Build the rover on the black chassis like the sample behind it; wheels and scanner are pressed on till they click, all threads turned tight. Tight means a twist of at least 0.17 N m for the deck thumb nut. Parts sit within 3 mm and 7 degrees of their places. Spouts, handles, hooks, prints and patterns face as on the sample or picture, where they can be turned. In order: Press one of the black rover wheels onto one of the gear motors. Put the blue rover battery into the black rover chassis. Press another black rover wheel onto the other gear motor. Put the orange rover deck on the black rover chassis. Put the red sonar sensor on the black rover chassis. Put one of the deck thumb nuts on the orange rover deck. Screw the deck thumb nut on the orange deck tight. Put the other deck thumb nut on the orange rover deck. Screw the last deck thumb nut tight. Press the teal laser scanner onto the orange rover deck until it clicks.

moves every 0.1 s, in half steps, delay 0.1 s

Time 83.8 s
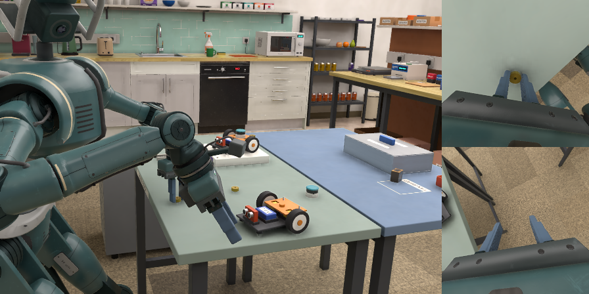C516 R507595442550587503506500400058e416565404 L469634576500600500425500434023e441585646

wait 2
L504482501500494500500
L511464504500484500500
L528456505500460500500
L544460508500436500500
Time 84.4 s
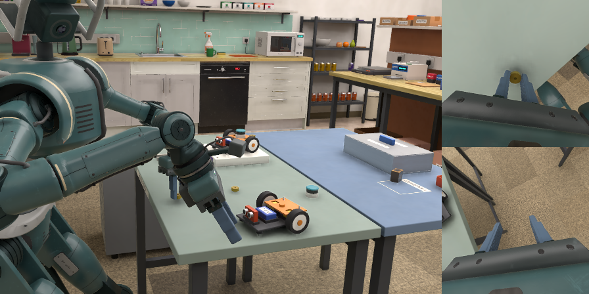C516 R507595442550587503506500400058e416565404 L471629577501600500431500428023e443583646

L556464510500418500500
L561466512500408500500e524474491
L565470514500404500500e527470490
L567474514500406500500e524482485
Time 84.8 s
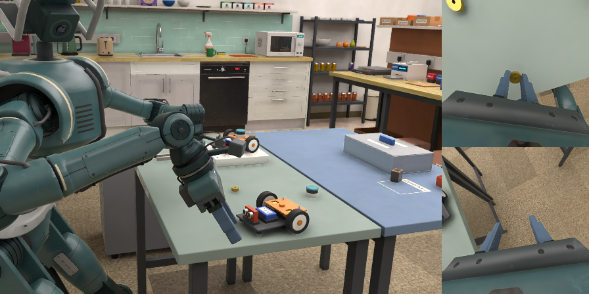C516 R507595442550587503506500400058e416565404 L483622579500600500487500401023e447579643

L567476514500404500500e524476485
L565478514500404500500e524474485
L565480514501402498500
L565480514501402498500
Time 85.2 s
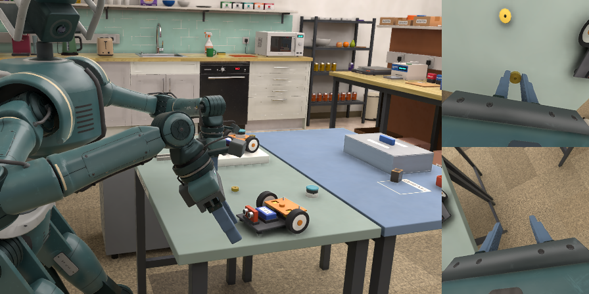C516 R507595442550587503506500400058e416565404 L498617582500600500555500417023e452575639

L565480514500404500500
L565482514500404500500e527470477
L565484514500404500500
L565484514501406498500
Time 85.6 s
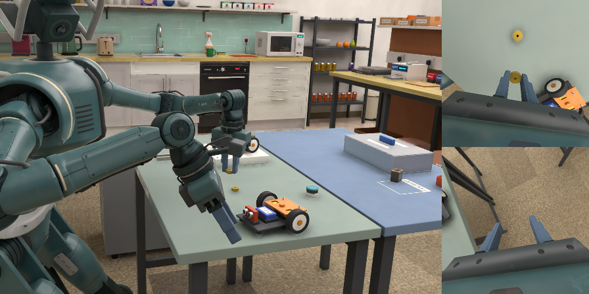C516 R507595442550587503506500400058e416565404 L512613585500600500597500475023e458571634

L562488510501412498500
L554490510501420498500
L539496509500440500500
L525502506500462500500
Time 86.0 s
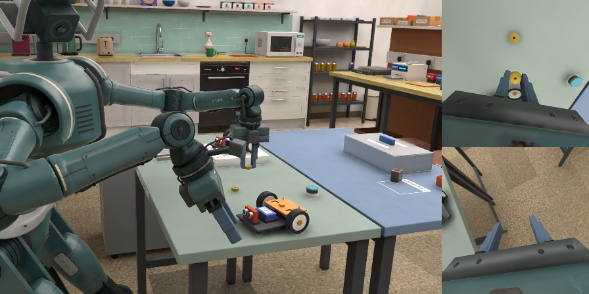C516 R507595441550587503506500400058e416565404 L524610588500600500593500537023e462569627

L512502502501482498500
hold
L500500500
hold
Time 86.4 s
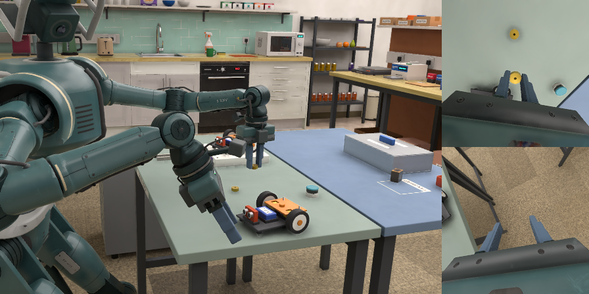C516 R507595442550587503506500400058e416565404 L527611588500600500588500548023e463569626

B500500499
B503501490
B508503473
B513505456
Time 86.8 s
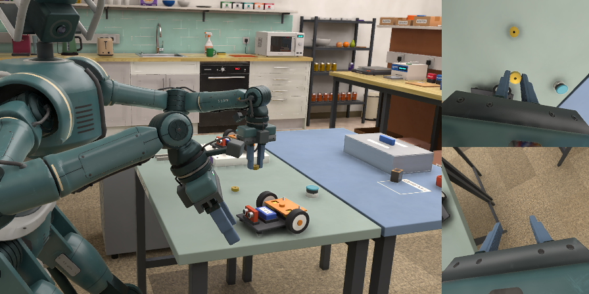C516 R505595438550586501503500400058e413565403 L530611584501600500590500545023e467569624

B516505444
B517505439
B516505443
B514505452
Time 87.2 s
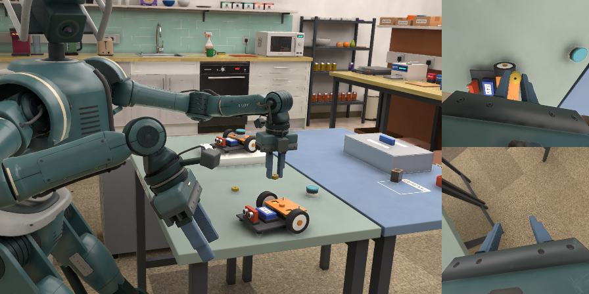C516 R493595421550587493485500401058e397565403 L543611561500600500596500528023e488569611

B509503468
B504501486
hold
hold
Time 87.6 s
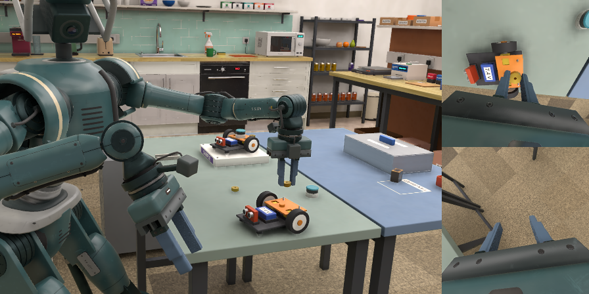C516 R489595416549587490480500402058e391565403 L547611552500600500597500523023e495569605

hold
hold
hold
L498512512
L498526525
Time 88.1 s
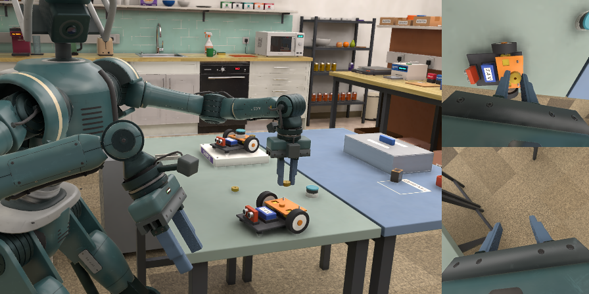C516 R489595416549587490480500402058e391565403 L546611553500600500597500523023e495569606

L499538523
L498542512
L498532506
L501518503
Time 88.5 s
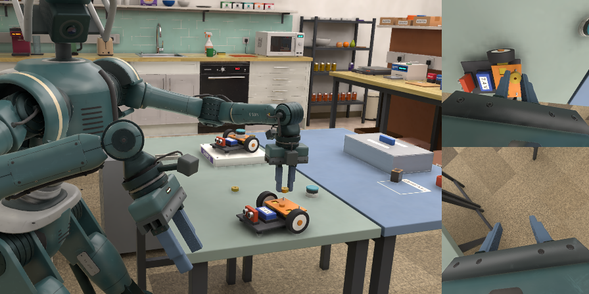C516 R489595416549587490480500402058e391565403 L546619557500600500597500523023e493573609

L502514501
L500516500
L500512500
hold
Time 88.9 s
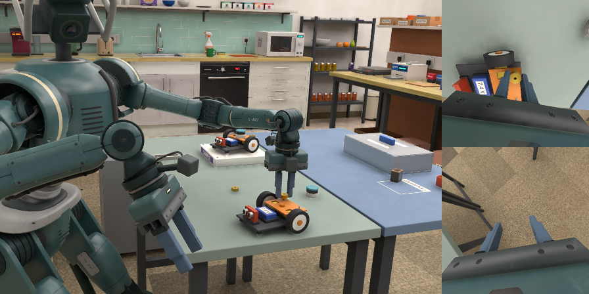C516 R489595416549587490480500402058e391565403 L546622557500600500597500523023e493574609

L500502500
hold
L500502500500506500500
L500502500500534500500
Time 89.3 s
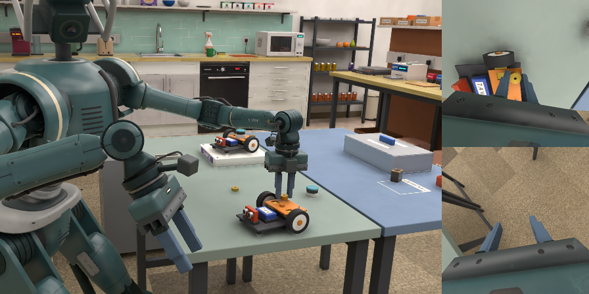C516 R489595416549587490480500402058e391565403 L546622557500600500598500521023e493574609

L500502500500568500500
L500502500500596500500
L500502500500612500500
L500502500500618500500
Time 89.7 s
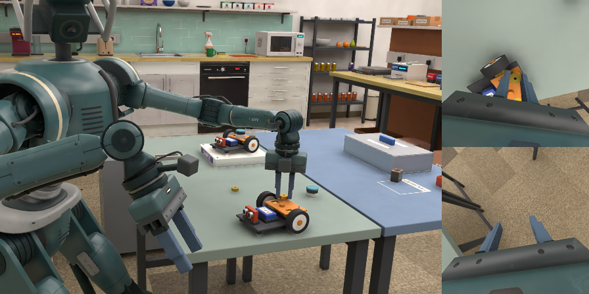C516 R489595416549587490480500402058e391565403 L546622557500600500590500457023e493572610

L500502500500620500500
L500502500500620500500
L500502500500620500500
L500502500500620500500
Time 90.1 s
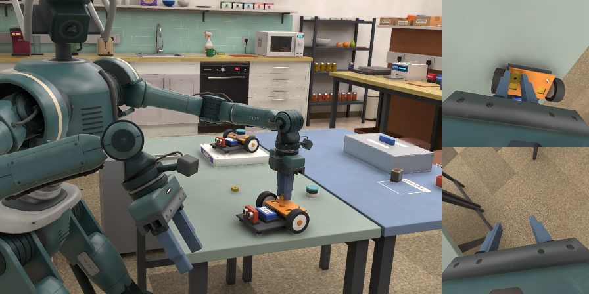C516 R489595416549587490480500402058e391565403 L546622557500600500524500403023e494570610

L500502500501622498500
L498502499501620498500
L498502499502620501500
L500502500502618501500
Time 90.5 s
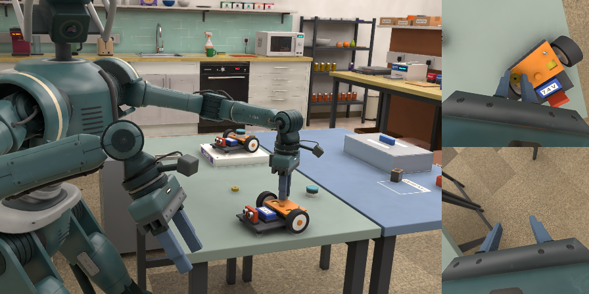C516 R489595416549587490480500402058e391565403 L546622556500600500439500421023e494568610

L500502500500620500500
L500502500500620500500
L500502500501620498500
L499502502501618498500
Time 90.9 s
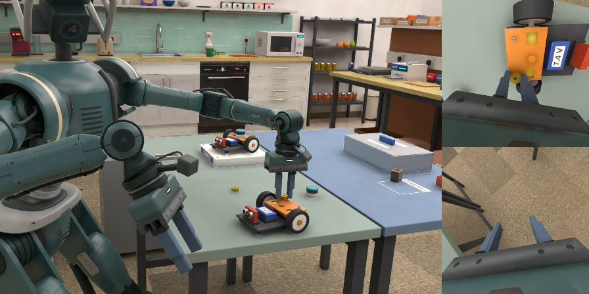C516 R489595416549587490480500402058e391565403 L546622556500600500400500498023e494566611

L499500502500620500500
L499500502500622500500
L499500502501618498500
L500500500501620498500
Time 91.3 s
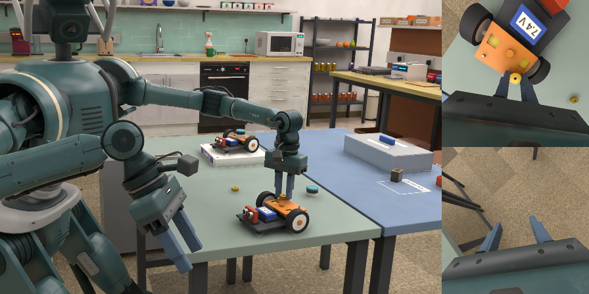C516 R489595416549587490480500402058e391565403 L546622556500600500435500576023e494565611

L502500501500618500500
L502500501500618500500
L500500500501618498500
L500500500501606498500
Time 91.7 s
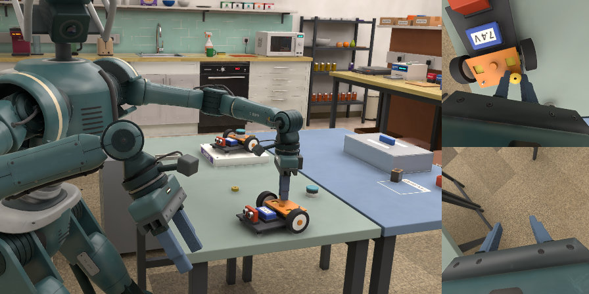C516 R489595416549587490480500402058e391565403 L546622557500600500518500598023e495564612

L500500500500586500510
L500500500500550500509
L500500500500518500500
hold
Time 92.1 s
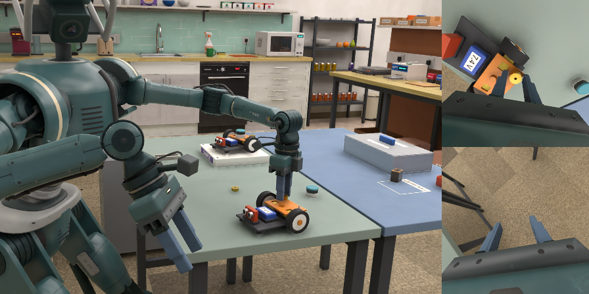C516 R489595416549587490480500402058e391565403 L546622557500600500556500583032e495563612

hold
hold
R504498518500496500508 L501496498500466500500
R511498542500492500500 L503492499500430500500
R519504574501488498500 L503494499500406500500
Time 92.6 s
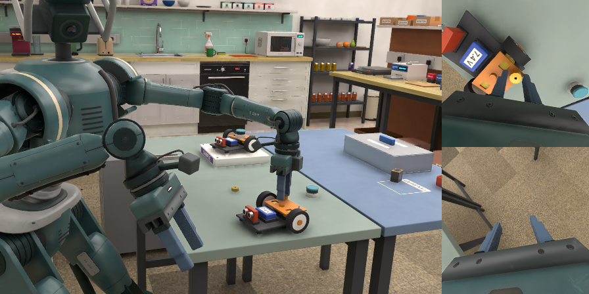C516 R490595420549587491483500402066e394568404 L546621557500600500533500594032e495563611

R525510601503482499500 L500498500500392500500
R530514618503478499500 L500500500500386500500
R532514623501478496500 L500500500500384500500
R533516625501478496500 L500500500500384500500
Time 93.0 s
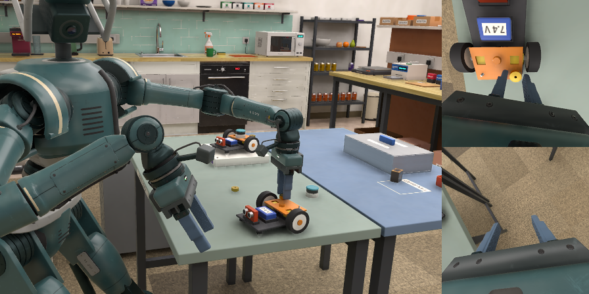C516 R497598444551586500497501400066e410581409 L546621556500600500453500588032e495564611

R533516627501478496500 L500500500500384500500
R531518627503478497500 L500500500500384500500
R531518627504478495500 L500500500500382500500
R532518625502478494500 L499500502500384500500
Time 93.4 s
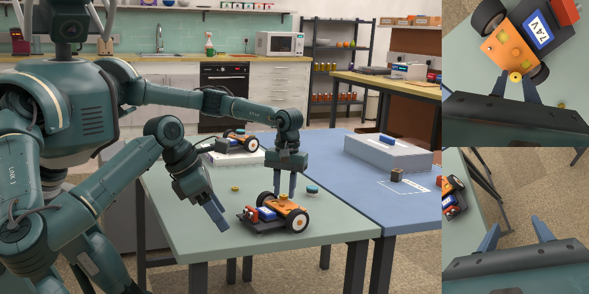C516 R504601472553584509514502401066e428590420 L546621557500600500402500522032e495565611

R533520627502478494500 L500500500498384499500
R533520627502478494500 L500500500498386499500
R533520627503478492500 L500500500500384500500
R532520625503478492500 L500500500500384500500
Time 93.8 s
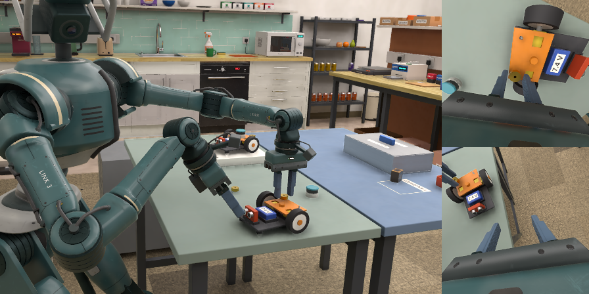C516 R511606499554582519530502405066e443596435 L546621557500600500420500440032e494567611

R532524625503478492500e546520581 L500500500500382500500
R530524618501480492500 L500500500500384500500
R527526608501482492500 L500500500500384500500
R522528579502486494500 L500500500500384500500
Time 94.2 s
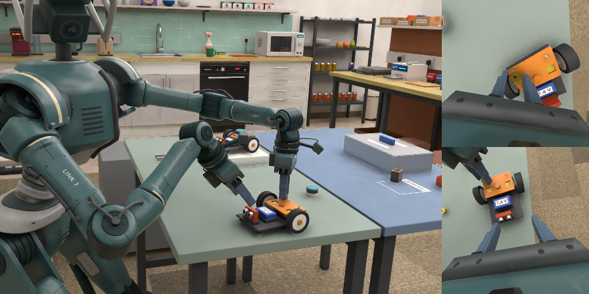C516 R518611525555579527544500410066e452599452 L546621557500600500494500400032e494568611

R513528549501492496500 L500500500500384500500
R506518519501496498500 L501500498500384500500
L500500500500384500500
L500500500500382500500
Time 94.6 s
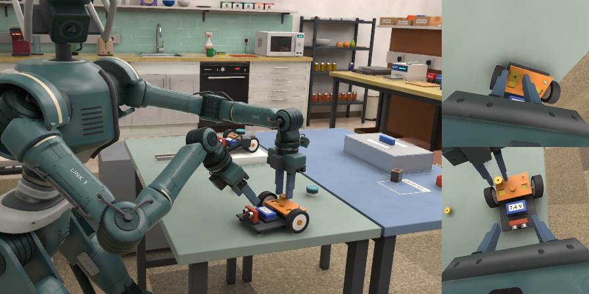C516 R520615532555578530548499412066e453600456 L546621557500600500572500430032e494570610

L500502500500386500500
L500506500500398500500
L500508500500418500489
L500506500500452500500
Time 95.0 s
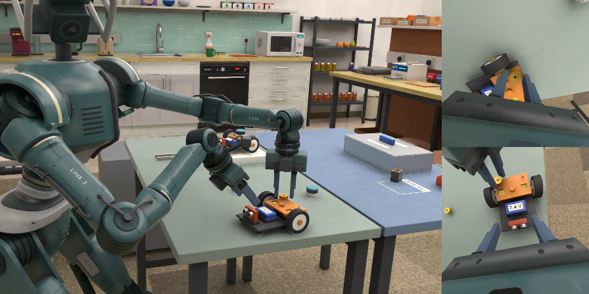C516 R520615532555578530548500412066e453600456 L546622557500600500600500498030e493572610

L500502500500482500500
hold
L500500500500506500500
L500500500500534500495
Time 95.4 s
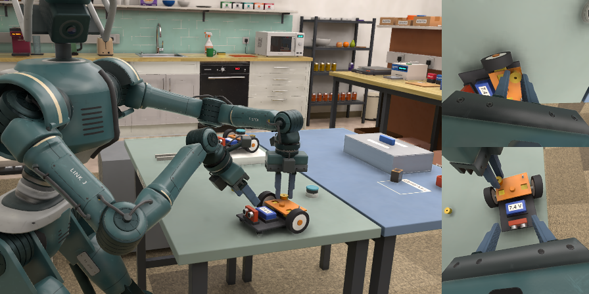C516 R520615531555578530548500412066e453600455 L546622557500600500600500505024e493572609

L500500500500566500500
L500500500500594500500
L500500500500608500500
L500500500500614500500
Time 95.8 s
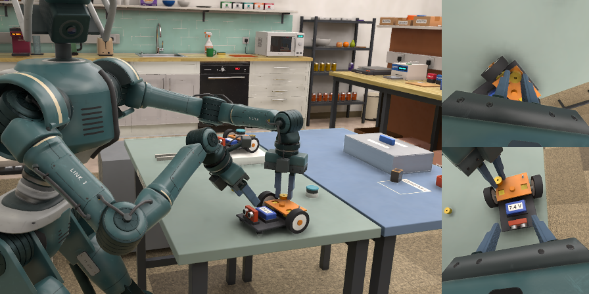C516 R520615531555578530548500412066e453600455 L546622557500600500583500444024e494571610

L500500500500616500500
L500500500500616500500
L500500500500616500500
L500500500500616500500
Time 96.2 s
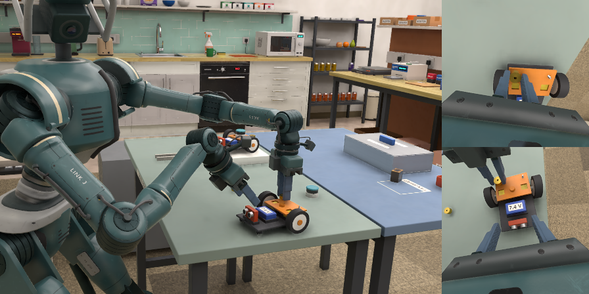C516 R520615531555578530548500412066e453600455 L546622557500600500512500401024e494569611

L500502500500616500500
L500502500500616500500
L500502500500616500500
L500502500500616500500
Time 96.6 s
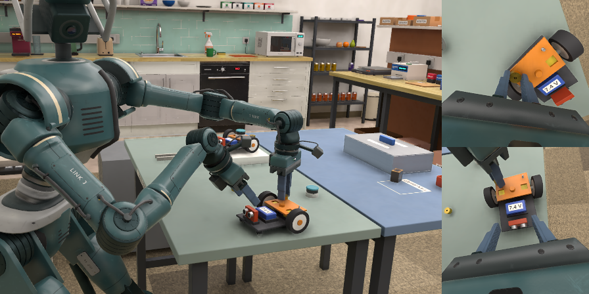C516 R520615531555578530548500412066e453600455 L546622557500600500432500427024e494567611

L501502498500614500500
L501502498500616500500
L498502499501618498500
L498502499501618498500
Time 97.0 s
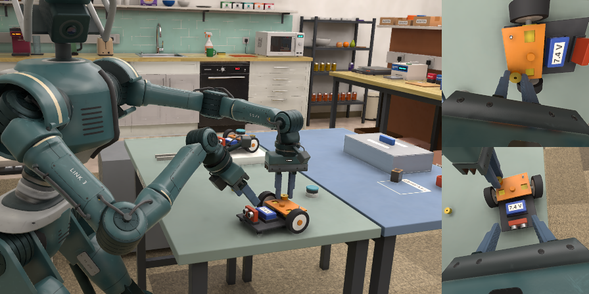C516 R520615531555578530548500412066e453600455 L546622557500600500400500504024e494566611

L500502500500618500500
L500502500500616500500
L500502500502616501500
L500502500502616501500
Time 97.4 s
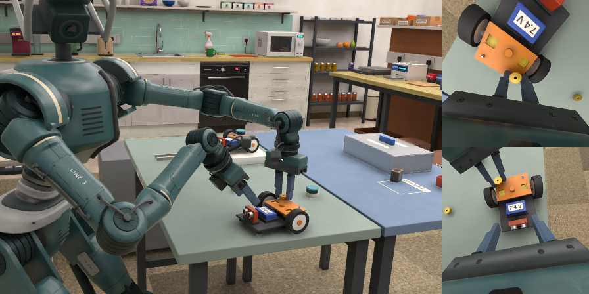C516 R520615531555578530548500412066e453600455 L546622557501600500438501578024e495565611

L500502500500618500500
L500502500500616500500
L500502500502612501500
L500502500502600501500
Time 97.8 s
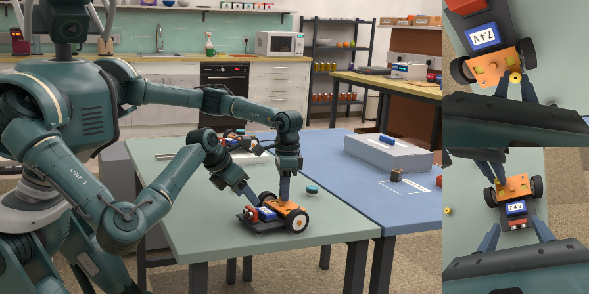C516 R520615531555578530548500412066e453600455 L546622557500600500519500598024e495564611

L500502500500582500510
L500502500500550500507
hold
L500498500
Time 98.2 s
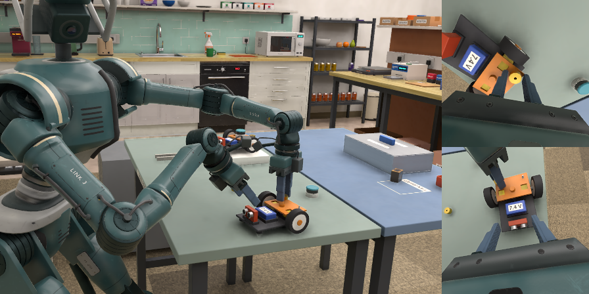C516 R520615531555578530548500412066e453600455 L546623557500600500556500583031e495563611

hold
hold
hold
R508512503 L500496500500466500500
R513524505502502501500 L500492500500430500500
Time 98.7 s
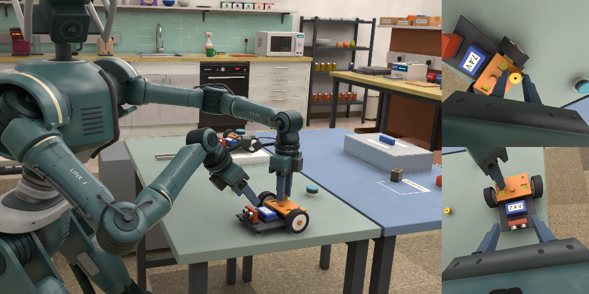C516 R520615532555578530548500412066e453600456 L546622557500600500553500585031e495563611

R513534505 L500494500500406500500
R509536503 L500498500500392500500
R504536501 L500500500500386500500
R502530501 L500500500500384500500
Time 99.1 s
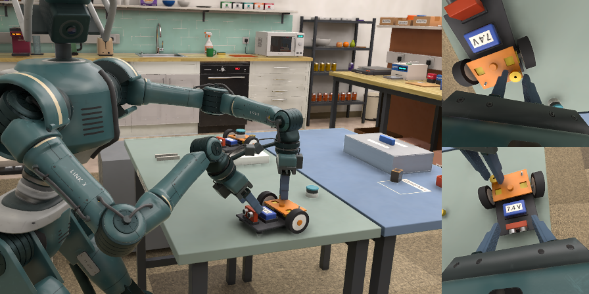C516 R522622532555578530548500412066e451603457 L546621557500600500483500599031e495564611

R501518498 L500500500500384500500
R500506500499502502476 L500500500500384500500
L500500500500384500500
R500498500500500500500 L500500500500382500500
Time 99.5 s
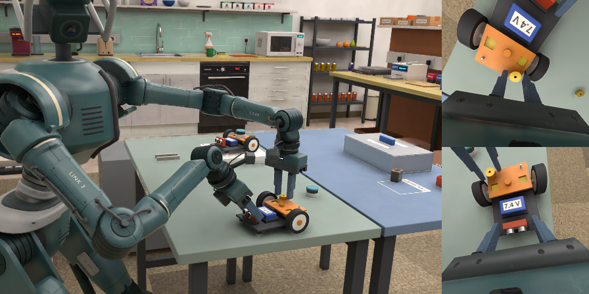C516 R523626532555578530547500412058e451603457 L546621557500600500414500552031e495565611

L500500500500384500500
R500500500 L500500500500384500500
L500500500498386499500
R500500500500500500496 L500500500498384499500
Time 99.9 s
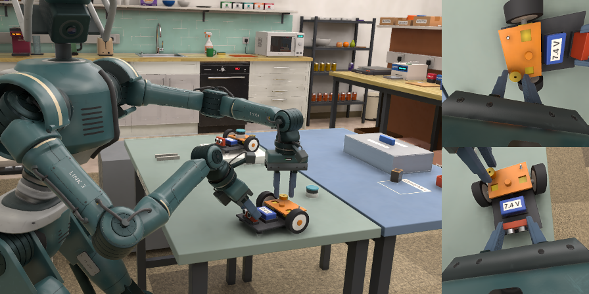C516 R523626532555578530547500412045e451603457 L546621557500600500405500468031e494566611

L500500500500382500500
L500500500500384500500
L500500500500384500500
L500500500500384500500
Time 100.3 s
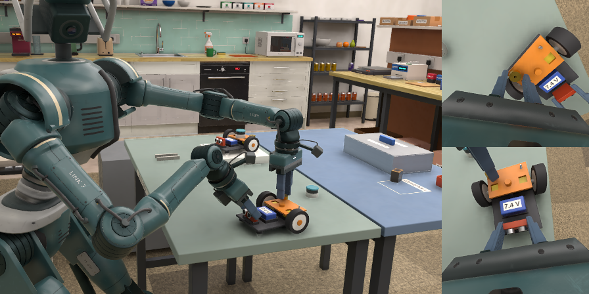C516 R523625532555578530547500412045e451603457 L546621556500600500463500407031e494568611

L500500500500384500500
L500500500500384500500
L500500500500384500500
L500500500500386500500
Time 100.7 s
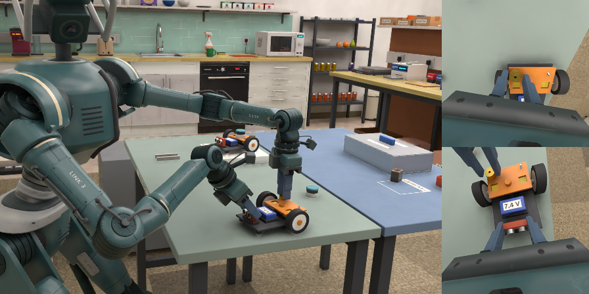C516 R523625532555578530547500412045e451603457 L546621557500600500547500412031e494569611

L500500500500384500500
L500502500500386500500
L500506500500398500500
L500508500500418500490
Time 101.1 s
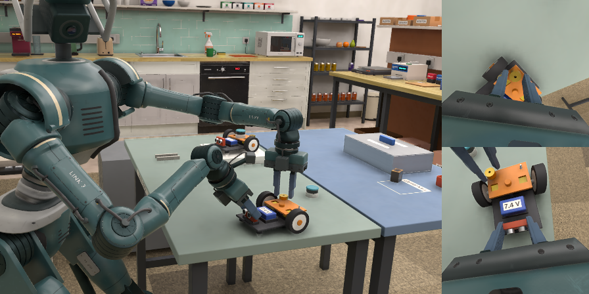C516 R523625532555578530547500412045e451603457 L546622557500600500597500476031e493571610

L501504498500452500500
L500502500500482500500
L500502500500498500495
L500502500500506500500
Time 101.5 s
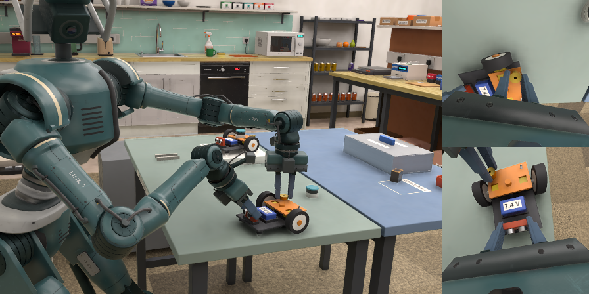C516 R523625532555578530547500412045e451603457 L546622557500600500600500506024e493572610

L500502500500534500500
L500502500500566500500
L500502500500594500500
L500502500500610500500
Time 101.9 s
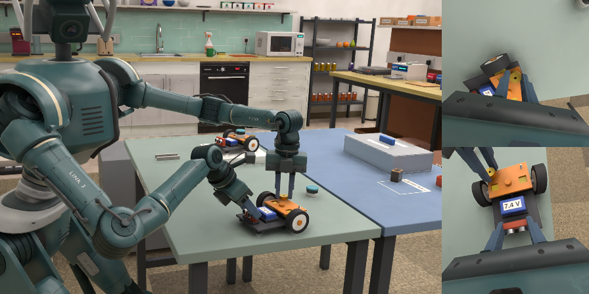C516 R523625532555578530547500412045e451603457 L546622557500600500596500473024e494571610

L500502500500614500500
L500502500500614500500
L500502500500616500500
L500502500500616500500
